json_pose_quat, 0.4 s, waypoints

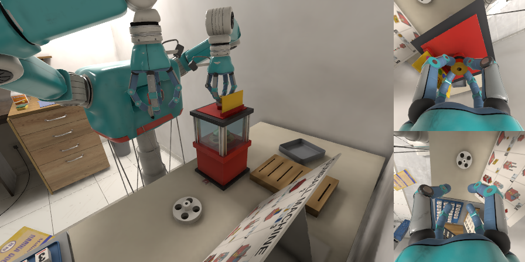R 442 -228 361, -1 0 -100, 70 -71 -1, 46, tips 0 -30 123, 29 0 123, 0 29 123, -29 0 123. L 456 25 315, 0 0 -100, -99 -13 0, 25, tips 0 19 122, 19 0 122, 0 -20 122, -20 0 122. Base. Camera 760 -479 484, -57 69 -45, 79 61 -7
{"right": {"position": [0.442, -0.228, 0.361], "rotation": [0.000, -0.925, -0.381, 0.007], "gripper": 0.046, "thumb": [0.000, -0.030, 0.123], "index": [0.029, 0.000, 0.123], "middle": [0.000, 0.029, 0.123], "ring": [-0.029, 0.000, 0.123]}, "left": {"position": [0.456, 0.025, 0.315], "rotation": [0.001, -0.751, 0.660, 0.001], "gripper": 0.025, "thumb": [0.000, 0.019, 0.122], "index": [0.019, 0.000, 0.122], "middle": [0.000, -0.020, 0.122], "ring": [-0.020, 0.000, 0.122]}, "base": [0.000, 0.000, 0.000]}

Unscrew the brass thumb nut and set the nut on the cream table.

{"right": {"position": [0.442, -0.228, 0.362], "thumb": [0.000, -0.030, 0.124], "index": [0.030, 0.000, 0.124], "middle": [0.000, 0.030, 0.124], "ring": [-0.030, 0.000, 0.124]}, "left": {"position": [0.456, 0.025, 0.316], "rotation": [0.003, -0.968, 0.251, -0.003], "gripper": 0.011, "thumb": [0.000, 0.004, 0.114], "index": [-0.004, 0.000, 0.109], "middle": [0.000, 0.003, 0.109], "ring": [0.003, 0.000, 0.109]}}
